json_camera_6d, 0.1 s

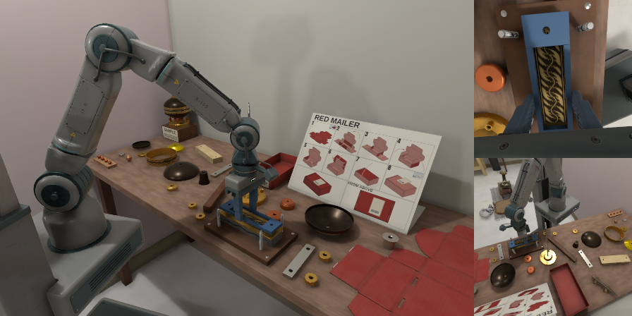R 25 146 808, 2 91 40, -67 31 -68, 49. Base. Camera 528, -3 -92 -40
{"arm": {"position": [0.025, 0.146, 0.808], "rotation": [0.746, 0.256, -0.615, -0.666, 0.313, -0.677], "gripper": 0.049}, "base": [0.000, 0.000, 0.000]}

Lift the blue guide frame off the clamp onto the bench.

{"arm": {"position": [0.017, 0.118, 0.805], "rotation": [0.788, 0.228, -0.573, -0.616, 0.324, -0.718], "gripper": 0.039}, "base": [0.000, 0.000, 0.000]}
